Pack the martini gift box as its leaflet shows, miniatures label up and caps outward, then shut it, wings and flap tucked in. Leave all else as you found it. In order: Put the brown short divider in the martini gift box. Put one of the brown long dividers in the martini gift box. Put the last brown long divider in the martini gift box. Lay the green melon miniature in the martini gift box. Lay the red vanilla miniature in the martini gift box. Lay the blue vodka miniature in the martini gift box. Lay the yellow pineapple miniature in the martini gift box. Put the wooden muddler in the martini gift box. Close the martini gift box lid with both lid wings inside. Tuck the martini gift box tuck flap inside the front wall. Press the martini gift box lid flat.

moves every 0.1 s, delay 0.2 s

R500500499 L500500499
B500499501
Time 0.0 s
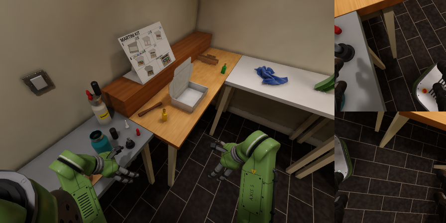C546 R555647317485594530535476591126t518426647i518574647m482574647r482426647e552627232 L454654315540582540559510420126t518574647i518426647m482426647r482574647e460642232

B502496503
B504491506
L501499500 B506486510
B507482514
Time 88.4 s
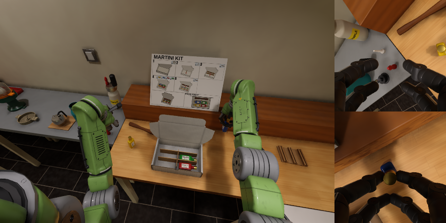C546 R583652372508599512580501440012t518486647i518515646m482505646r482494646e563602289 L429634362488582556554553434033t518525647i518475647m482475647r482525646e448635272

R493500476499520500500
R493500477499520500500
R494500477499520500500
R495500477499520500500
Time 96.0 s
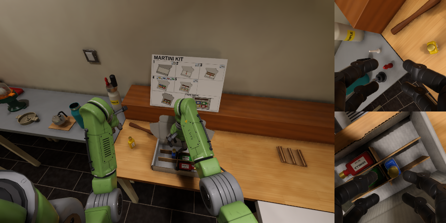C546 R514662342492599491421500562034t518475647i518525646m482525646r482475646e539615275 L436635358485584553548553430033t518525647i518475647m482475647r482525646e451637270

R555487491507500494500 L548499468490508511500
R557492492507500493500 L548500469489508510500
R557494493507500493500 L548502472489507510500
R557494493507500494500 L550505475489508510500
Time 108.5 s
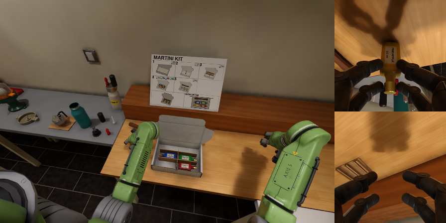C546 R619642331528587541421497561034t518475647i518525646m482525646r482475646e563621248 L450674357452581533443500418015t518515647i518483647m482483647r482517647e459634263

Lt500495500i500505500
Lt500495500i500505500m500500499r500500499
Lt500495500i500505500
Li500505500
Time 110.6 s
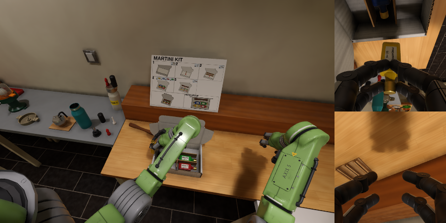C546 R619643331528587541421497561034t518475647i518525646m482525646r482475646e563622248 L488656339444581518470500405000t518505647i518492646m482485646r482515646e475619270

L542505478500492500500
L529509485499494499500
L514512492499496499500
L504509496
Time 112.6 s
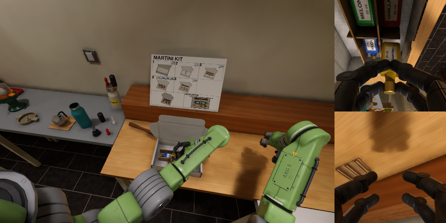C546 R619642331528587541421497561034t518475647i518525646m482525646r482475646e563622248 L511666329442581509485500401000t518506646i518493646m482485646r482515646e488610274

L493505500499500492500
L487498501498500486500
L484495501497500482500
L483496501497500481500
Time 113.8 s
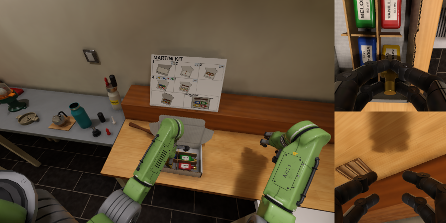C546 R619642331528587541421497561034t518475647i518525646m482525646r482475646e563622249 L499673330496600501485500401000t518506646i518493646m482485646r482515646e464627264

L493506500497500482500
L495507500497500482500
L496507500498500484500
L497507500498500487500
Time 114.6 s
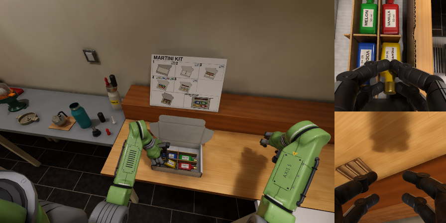C546 R619642331528587541421497561034t518475647i518525646m482525646r482475646e563622248 L495678331542591494485500401000t518506646i518493646m482485646r482515646e456635260

hold
hold
L500500499
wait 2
L500499499
L500498499t500503500i500497499m500501499r500499499
Lt500514501i500487500m500494500r500506500
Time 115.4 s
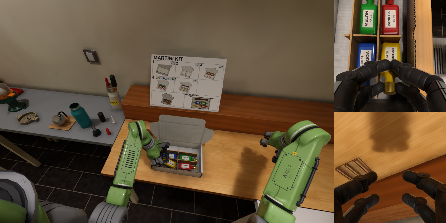C546 R619642331528587541421497561034t518475647i518525646m482525646r482475646e563622248 L495678331542591494485500401000t518506646i518493646m482485646r482515646e456635260

L499498499t500519501i500481501m500489501r500511501
L499498499t500517501i500483501m500489501r500512501
L499496499t500510500r500508500
L498490501500501500500m500497500r500507500
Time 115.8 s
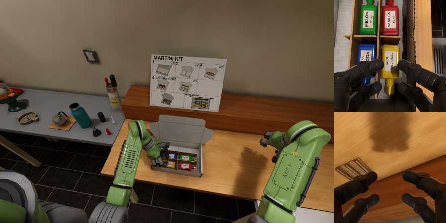C546 R619642331528587541421497561034t518475647i518525646m482525646r482475646e563622248 L495677331542591494485500401025t518521647i518480647m482478647r482521646e456635260

L497482504502503500500r500505500
L496478506504509501500r500501500
L494477506507514501500
L491479507508517501500
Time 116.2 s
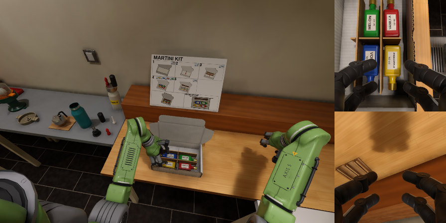C546 R619642331528587541421497561034t518475647i518525646m482525646r482475646e563622248 L495672332542591494482502402038t518527647i518473647m482473647r482528646e456634261

L488481507508518501500r500499500
L485484507507518502500
L482486506507518502500
L479490506507517501500
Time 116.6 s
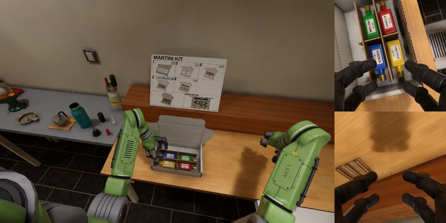C546 R619642331528587541421497561034t518475647i518525646m482525646r482475646e563622248 L490663335539592494458512410038t518527647i518473647m482473647r482528646e456629265

L478493505507517501500
L478495505507518502500
L477496505507518502500
L477496505507518502500
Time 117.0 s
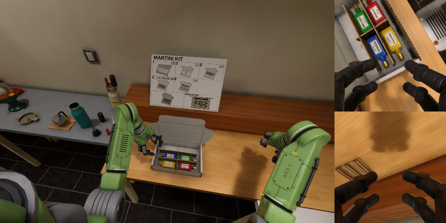C546 R619642331528587541421497561034t518475647i518525646m482525646r482475646e563622248 L482660338536593494437520425038t518527647i518473647m482473647r482527646e455624267

L477496505507518502500
L478496505507518502500
Re500501501 L477496505506518502500e496486504
L477496505506518502500
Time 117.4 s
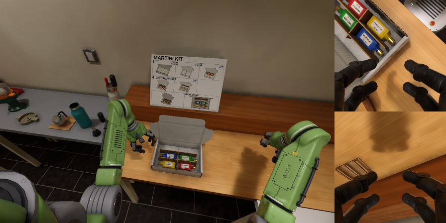C546 R619642331528587541421497561034t518475647i518525646m482525646r482475646e563622248 L472658341532595495419525447038t518527647i518473647m482473647r482527646e453619269

L477496506506518502500
L478496505506518502500
L478495505506518502500
L477495505506518502500e495496508
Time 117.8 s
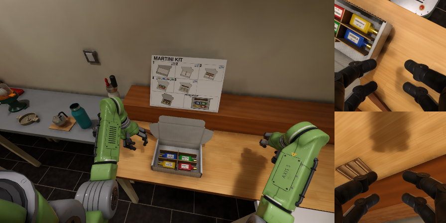C546 R619643331528587541421497561034t518475647i518525646m482525646r482475646e563623248 L462658343529596495407526473038t518527647i518473647m482473647r482527646e451615271

Re499498498 L477496505506518502500e494496508
L478496505505518502500
L478495506505519502500
L478496506505519502500e494495509
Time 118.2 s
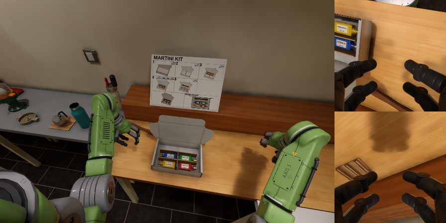C546 R619642331528587541421497561034t518475647i518525646m482525646r482475646e563623248 L453655346525597496403525501038t518527647i518473647m482473647r482527646e449612273

Re499499500 L479496508505518502500e494497510
L480496511505518502500
L483496514505519502500
L488498517504519503500
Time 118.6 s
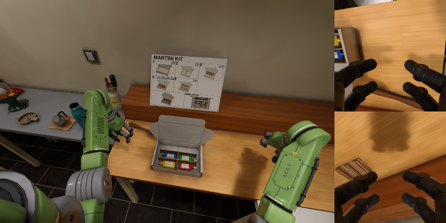C546 R619642331528587541421497561034t518475647i518525646m482525646r482475646e563623248 L444654349522598496407522529038t518527647i518473647m482473647r482527646e446609277

L493497520504518503500
L497498522504518502500
L501499523505518502500
L503499522505519502500
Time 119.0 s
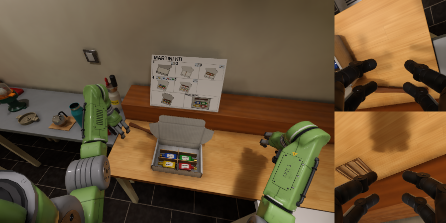C546 R619642331528587541421497561034t518475647i518525646m482525646r482475646e563622248 L439653357518598496418517554038t518527647i518473647m482473647r482527646e445605284

L504498522504519502500
L504498522504518502500
L504499522504518502500
L505500522504519502500
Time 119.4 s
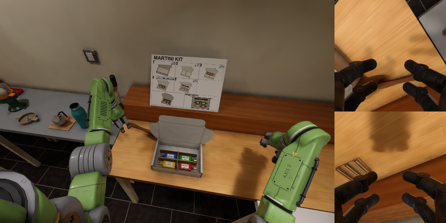C546 R619642331528587541421497561034t518475647i518525646m482525646r482475646e563622248 L440653366515599497433513573038t518527647i518473647m482473647r482527646e444602293

L506500522504519502500
L507503521503518502500
Re501499501 L509505519503518503500e506499517
L511508516503519503500
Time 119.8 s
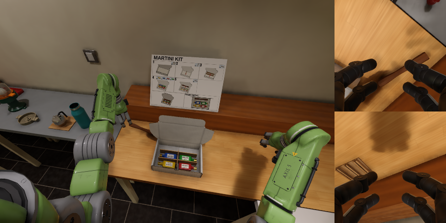C546 R619642331528587541421497561034t518475647i518525646m482525646r482475646e563622248 L442654377511599497459507591038t518527647i518473647m482473647r482527646e445598301

L513511513503519502500
L515513510503519502500
L515515506503519502500
L516517504503519502500
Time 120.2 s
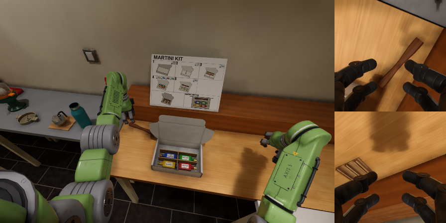C546 R619642331528587541421497561034t518475647i518525646m482525646r482475646e563621248 L446657384507600497485504599038t518527647i518473647m482473647r482527646e448597308

L516517502502518502500
L516516501502518502500
L517515501502519502500
L518515500501519502500
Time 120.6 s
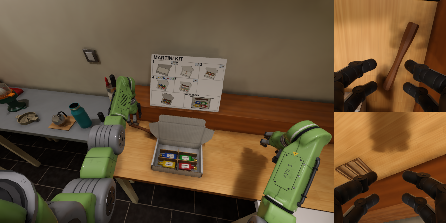C546 R619642331528587541421497561034t518475647i518525646m482525646r482475646e563622248 L453665386503600499513501599038t518527647i518473647m482473647r482527646e452599309

Re501499501 L521514499501518502500e512510502
L532514496501511502500
L540515493501504501500
L531516493
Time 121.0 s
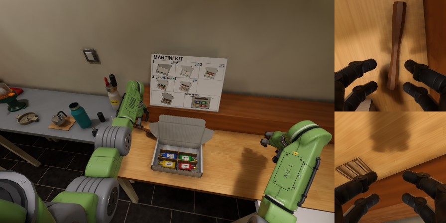C546 R619641331528587541421497561034t518475647i518525646m482525646r482475646e563621248 L460670387500600499536500593038t518527647i518473647m482473647r482527646e456601310

L515518495
L503511498
L499504499500500499500
L499500499
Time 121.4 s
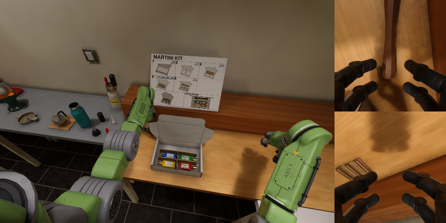C546 R619641331528587541421497561034t518475647i518525646m482525646r482475646e563621248 L472678385499600500540501592038t518527647i518473647m482473647r482527646e462605309

hold
L500500499
L499505498
L498512497500501500500
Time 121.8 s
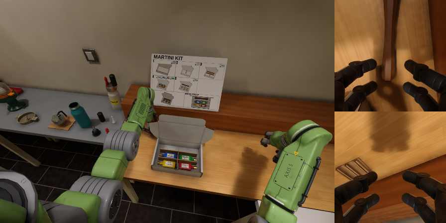C546 R619641331528587541421497561034t518475647i518525646m482525646r482475646e563621248 L472678385500600500540500592038t518527647i518473647m482473647r482527646e462606309

L498518497
L498522497500501500500
L499519498501501500500
L499513498
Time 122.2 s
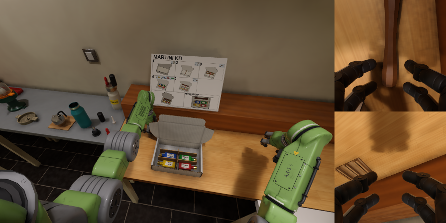C546 R619641331528587541421497561034t518475647i518525646m482525646r482475646e563621248 L472684384500600499541501591038t518527647i518473647m482473647r482527646e462607309

L500506499
hold
hold
L499499498
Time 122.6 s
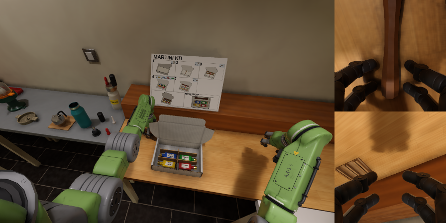C546 R619641331528587541421497561034t518475647i518525646m482525646r482475646e563621248 L472689384500600500541500591038t518527647i518473647m482473647r482527646e462609309

hold
hold
Lt500497500i500503500m500503500r500497500
Lt500495500i500505500m500506500r500495500
Lt500495500
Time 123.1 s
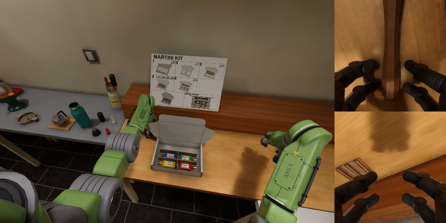C546 R619641331528587541421497561034t518475647i518525646m482525646r482475646e563621248 L472689384500600500541500591038t518527647i518473647m482473647r482527646e462609309

Lt500495500i500505500m500506500r500495500
Lt500495500i500505500m500506500r500495500
Lt500495500i500505500m500506500r500495500
Lt500495500i500505500m500506500r500495500
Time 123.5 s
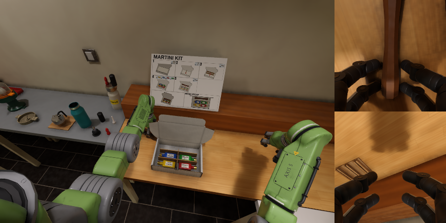C546 R619641331528587541421497561034t518475647i518525646m482525646r482475646e563621248 L472689384500600500541500591026t518521647i518478647m482480647r482522646e462609309

Lt500495500i500505500m500501499r500501500
Lt500500499i500505500
Lt500494498i500508497m500511496r500491497
Lt500483493i500522490m500527489r500475490
Lt500473487i500534480m500537480r500462480
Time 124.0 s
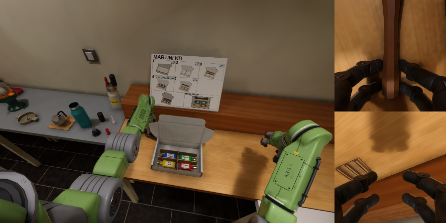C546 R619641331528587541421497561034t518475647i518525646m482525646r482475646e563621248 L472689384500600500541500591018t518517647i518483647m482481647r482521647e462609309

L499496499t500471485i500537478m500539477r500460478
L498484499
L494471500t500473485m500539477
L479467503i500537478r500462478
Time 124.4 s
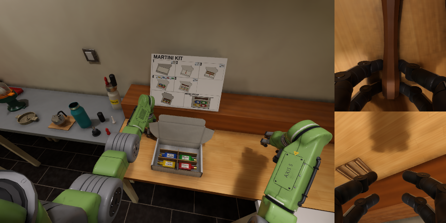C546 R619641331528587541421497561034t518475647i518525646m482525646r482475646e563621248 L472689384500600500541500591015t519515646i518485646m482484646r482518646e462609309

L465467504
L468459500502499498500
L481450494504497496500
L491444490505496495500
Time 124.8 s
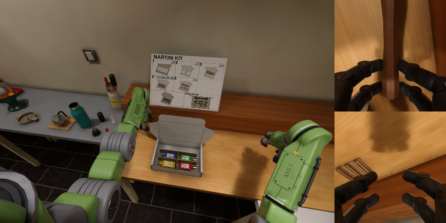C546 R619641331528587541421497561034t518475647i518525646m482525646r482475646e563621248 L464677386500600501541500591014t519515646i518485646m482484646r482518646e458606308

L496443486505496495500
L497451474505496494500
L495463462505496494500
L492479451505496494500
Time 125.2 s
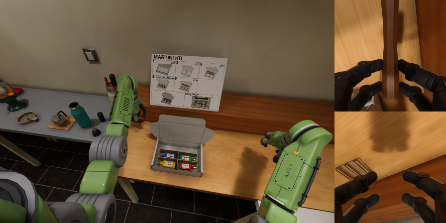C546 R619641331528587541421497561034t518475647i518525646m482525646r482475646e563621248 L459654383506599509536489593014t519515646i518485646m482484646r482518646e454603300

L492492444504497494500
L496500441504497494500
L505502445504496494500
L524504458504496493500
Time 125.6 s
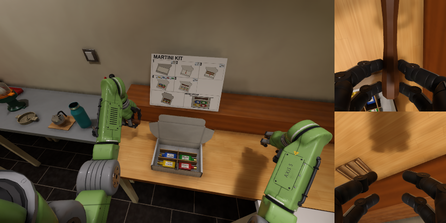C546 R619641331528587541421497561034t518475647i518525646m482525646r482475646e563621248 L456644364514597518530478593014t519515646i518485646m482484646r482518646e451609280

L543506473504497493500
L554508485504497493500
L557508492504496493500
L558507494505496493500
